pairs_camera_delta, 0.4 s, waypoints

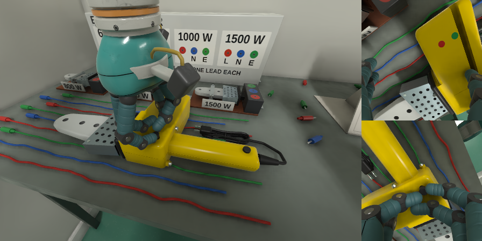R -45 18 236, 2 73 68, -68 51 -53, 0, tips 0 -8 133, 12 13 136, -12 -8 125. L -84 -53 327, 4 79 61, 66 44 -61, 126, tips 0 75 145, 12 -74 147, -12 -74 147. Base. Head 14 40. Camera 244, 0 -77 -64

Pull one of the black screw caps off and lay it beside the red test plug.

R: position x=+0 y=-4 z=-3 grip=+1 thumb thumb_x=+0 thumb_y=+21 thumb_z=-18 index index_x=+0 index_y=-28 index_z=-20 middle middle_x=+0 middle_y=-5 middle_z=-3 | L: position x=-3 y=+8 z=+5 rotation rx=+1.5 ry=-1.3 rz=+1.7 grip=-9 thumb thumb_x=+0 thumb_y=-10 thumb_z=+4 | base forward=+0 left=+0 turn_left=+0.0
